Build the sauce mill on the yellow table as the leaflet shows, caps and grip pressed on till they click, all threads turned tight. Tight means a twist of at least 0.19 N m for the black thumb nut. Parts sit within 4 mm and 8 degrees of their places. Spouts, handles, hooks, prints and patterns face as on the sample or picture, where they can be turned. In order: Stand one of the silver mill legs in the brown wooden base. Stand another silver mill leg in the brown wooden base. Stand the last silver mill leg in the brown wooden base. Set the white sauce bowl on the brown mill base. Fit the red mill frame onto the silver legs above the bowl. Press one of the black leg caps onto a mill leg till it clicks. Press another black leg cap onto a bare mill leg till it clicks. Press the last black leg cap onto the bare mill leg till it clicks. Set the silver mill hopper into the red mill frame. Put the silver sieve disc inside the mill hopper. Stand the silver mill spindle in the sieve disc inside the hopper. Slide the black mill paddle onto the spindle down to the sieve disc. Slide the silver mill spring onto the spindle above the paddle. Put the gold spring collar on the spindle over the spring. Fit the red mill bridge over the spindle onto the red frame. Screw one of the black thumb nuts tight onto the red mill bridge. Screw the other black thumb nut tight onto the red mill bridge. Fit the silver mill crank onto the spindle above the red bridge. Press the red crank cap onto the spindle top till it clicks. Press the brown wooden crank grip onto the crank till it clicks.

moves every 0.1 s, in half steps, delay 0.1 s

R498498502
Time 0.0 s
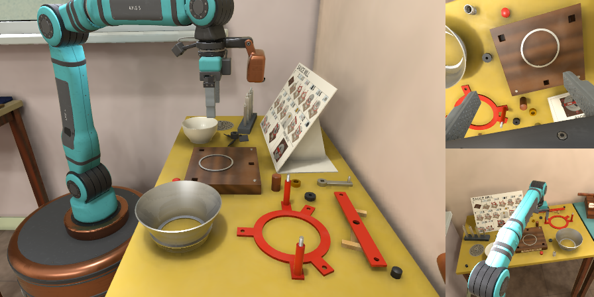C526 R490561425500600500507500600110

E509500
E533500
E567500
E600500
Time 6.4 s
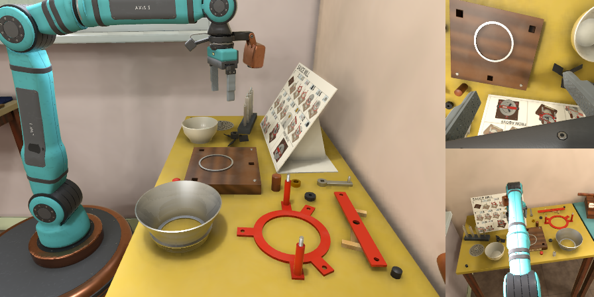C526 R494561462500600500456500590110

B477449581
B478451580
B478453577
B479456572
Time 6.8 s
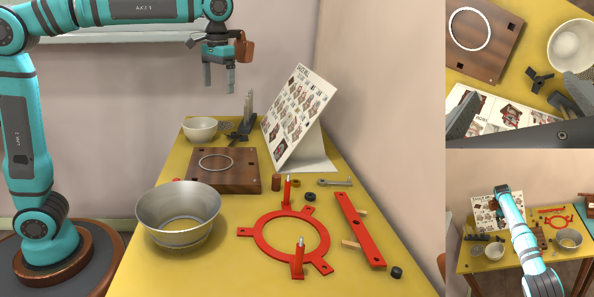C526 R490561479500600500436500577110

B480459567
B482463562
B484467555
B486471547
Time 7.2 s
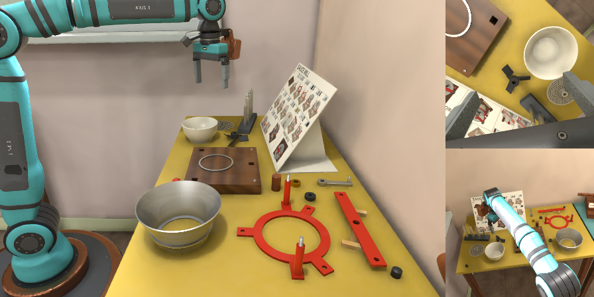C526 R484561492500600500422500562110

B488476538
B490482529
B493488520
B497494511
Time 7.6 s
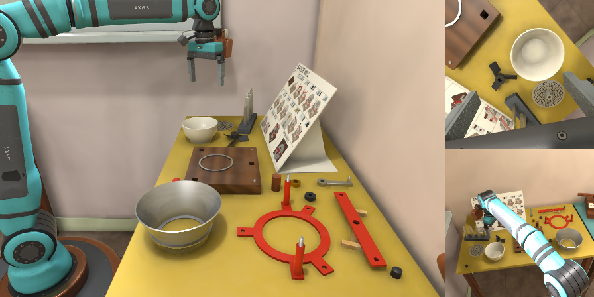C526 R480561497500600500417500556110

hold
hold
hold
hold
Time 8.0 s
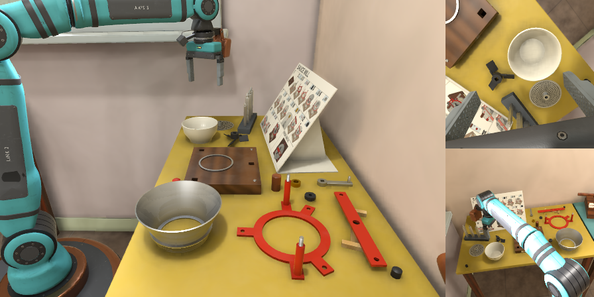C526 R480561497500600500417500556110

R503472505500498500460
R513446515500496500460
R534412533500490500460
R553394551500486500500
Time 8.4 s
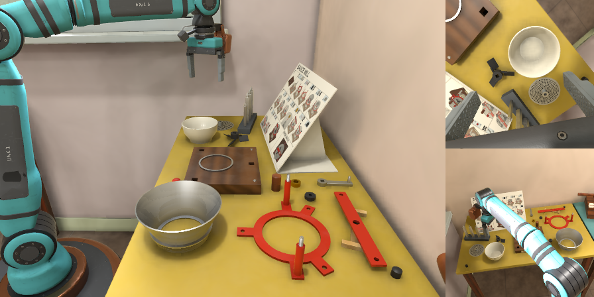C526 R482554499500600500416500554110

R572384568500482500500
R584384580500478500460
R595398588500474500460
R601416596500472500500
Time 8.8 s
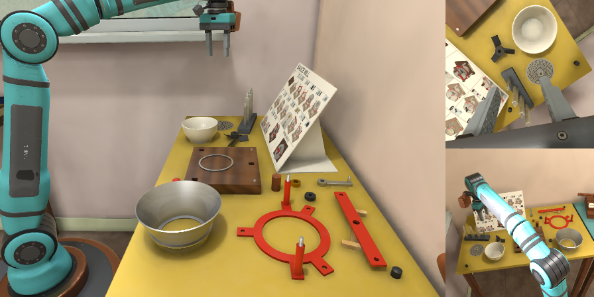C526 R495536511500600500410500544032

R604448598500472500500
R605480600500472500500
R595532587500476500500
R576584571500480500500
